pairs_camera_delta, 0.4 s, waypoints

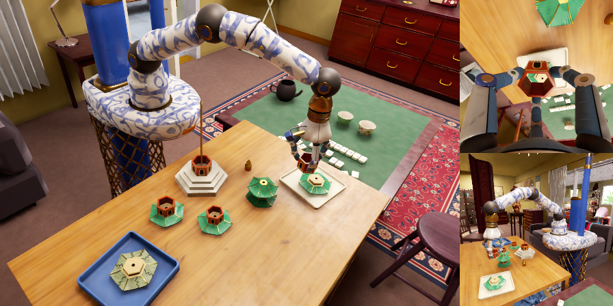R 237 22 924, -1 79 61, 6 -61 79, 48, tips 0 -31 146, 28 17 147, -29 17 147. Base. Camera 757, 5 -76 -64

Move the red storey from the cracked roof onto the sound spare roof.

position x=+66 y=-17 z=+38 rotation rx=-0.1 ry=-4.1 rz=-4.3 grip=-15 thumb thumb_x=+0 thumb_y=+12 thumb_z=-4 index index_x=-17 index_y=-11 index_z=-7 middle middle_x=+17 middle_y=-10 middle_z=-7 | base forward=+0 left=+0 turn_left=+0.0
